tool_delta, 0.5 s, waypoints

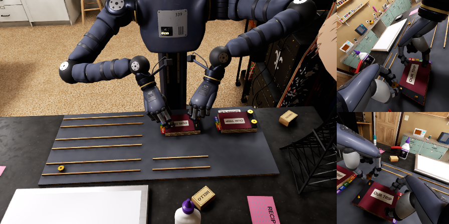R -18 670 695, 42 91 3, 7 0 -100, 47, tips 15 16 124, 24 78 125, 6 78 125, -10 40 66, -21 39 59. L 82 645 674, 0 100 0, 58 0 81, 10, tips 15 -34 123, 24 -61 125, 6 -59 125, -10 -43 56, -22 -42 51. Base. Camera 1491, -2 68 74, 100 4 0

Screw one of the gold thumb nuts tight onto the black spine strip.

R492500517500500500500t500501500i500500500m500501501r500500500l501500500 L501501501500500500490t502487496i499508497m500506498r500500500l501501500 B500500500
